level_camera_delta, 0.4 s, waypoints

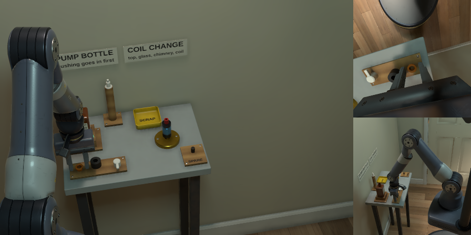R -317 1218 1150, 0 100 0, -98 0 -18, 35. Base. Camera 1245, -1 67 74, 100 2 0

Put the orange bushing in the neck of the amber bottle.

R500500500500500500492 B500500500
